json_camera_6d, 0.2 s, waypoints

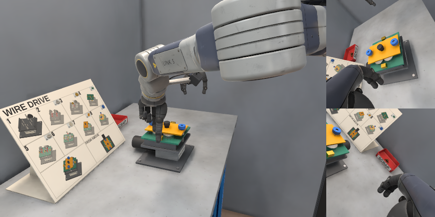R 142 -79 1123, 0 94 33, -100 0 1, 70, tips 15 5 124, 24 89 125, 7 89 125, -10 40 66, -21 39 60. L -15 68 714, -2 97 26, 6 26 -96, 70, tips 15 -4 124, 24 -89 126, 7 -90 125, -10 -40 66, -22 -39 59. Base. Camera 486, 0 -94 -33
{"right": {"position": [0.142, -0.079, 1.123], "rotation": [-0.013, 0.329, -0.944, -1.000, -0.004, 0.012], "gripper": 0.070, "thumb": [0.015, 0.005, 0.124], "index": [0.024, 0.089, 0.125], "middle": [0.007, 0.089, 0.125], "ring": [-0.010, 0.040, 0.066], "little": [-0.021, 0.039, 0.060]}, "left": {"position": [-0.015, 0.068, 0.714], "rotation": [0.998, 0.006, 0.060, 0.057, 0.260, -0.964], "gripper": 0.070, "thumb": [0.015, -0.004, 0.124], "index": [0.024, -0.089, 0.126], "middle": [0.007, -0.090, 0.125], "ring": [-0.010, -0.040, 0.066], "little": [-0.022, -0.039, 0.059]}, "base": [0.000, 0.000, 0.000]}

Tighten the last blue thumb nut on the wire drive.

{"right": {"position": [0.142, -0.079, 1.124], "rotation": [-0.013, 0.329, -0.944, -1.000, -0.004, 0.013], "gripper": 0.070, "thumb": [0.015, 0.005, 0.124], "index": [0.024, 0.089, 0.125], "middle": [0.007, 0.089, 0.125], "ring": [-0.010, 0.040, 0.066], "little": [-0.021, 0.039, 0.060]}, "left": {"position": [-0.031, 0.077, 0.683], "rotation": [0.908, -0.118, 0.402, 0.419, 0.260, -0.870], "gripper": 0.070, "thumb": [0.015, -0.004, 0.124], "index": [0.024, -0.090, 0.125], "middle": [0.007, -0.090, 0.125], "ring": [-0.010, -0.041, 0.066], "little": [-0.021, -0.039, 0.059]}, "base": [0.000, 0.000, 0.000]}
